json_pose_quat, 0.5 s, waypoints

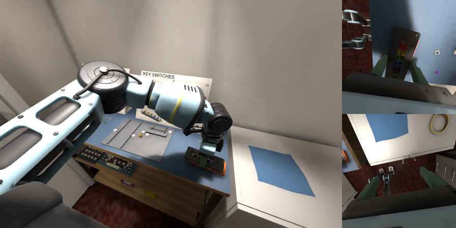R 415 -378 200, 0 0 -100, 0 -100 0, 110. L 495 -17 48, 0 1 -100, 99 -11 0, 59. Base. Camera 195 27 471, 76 25 -60, 32 -95 0
{"right": {"position": [0.415, -0.378, 0.200], "rotation": [0.000, 1.000, 0.000, 0.000], "gripper": 0.110}, "left": {"position": [0.495, -0.017, 0.048], "rotation": [0.002, -0.746, -0.666, -0.003], "gripper": 0.059}, "base": [0.000, 0.000, 0.000]}

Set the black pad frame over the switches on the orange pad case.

{"left": {"position": [0.503, -0.029, 0.048], "rotation": [0.003, -0.749, -0.662, -0.003], "gripper": 0.055}}
